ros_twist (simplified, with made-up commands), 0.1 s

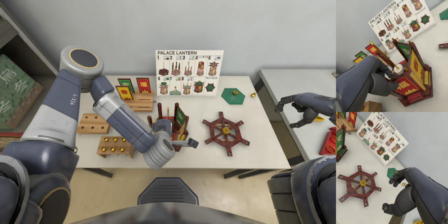R 348 -431 333, 0 1 -100, 97 26 1, 52, tips 15 13 124, 24 80 125, 7 80 125, -10 41 66, -21 39 59. L 343 2 190, 12 -6 -99, -99 -6 -12, 0, tips 16 -37 125, 16 -56 126, 7 -44 65, -10 -42 57, -22 -41 53. Base. Head 0 57. Camera 102 -2 749, 54 0 -84, 0 -100 0

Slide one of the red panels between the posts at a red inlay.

right_twist: {linear: {x: 0.000, y: 0.000, z: 0.000}, angular: {x: 0.00, y: 0.00, z: 0.00}}
right_gripper: {position: 0.052}
right_thumb: {thumb_x: 0.000, thumb_y: 0.000, thumb_z: 0.000}
right_index: {index_x: 0.000, index_y: 0.000, index_z: 0.000}
right_middle: {middle_x: 0.000, middle_y: 0.000, middle_z: 0.000}
right_ring: {ring_x: 0.000, ring_y: 0.000, ring_z: 0.000}
right_little: {little_x: 0.000, little_y: 0.000, little_z: 0.000}
left_twist: {linear: {x: 0.000, y: 0.000, z: 0.000}, angular: {x: 0.00, y: 0.00, z: 0.00}}
left_gripper: {position: 0.008}
left_thumb: {thumb_x: -0.001, thumb_y: 0.058, thumb_z: -0.001}
left_index: {index_x: -0.011, index_y: -0.065, index_z: -0.002}
left_middle: {middle_x: 0.000, middle_y: 0.010, middle_z: 0.031}
left_ring: {ring_x: 0.001, ring_y: 0.012, ring_z: 0.043}
left_little: {little_x: -0.005, little_y: 0.006, little_z: 0.016}
cmd_vel: {linear: {x: 0.000, y: 0.000}, angular: {z: 0.00}}
head: {pan: 0.00, tilt: 0.00}
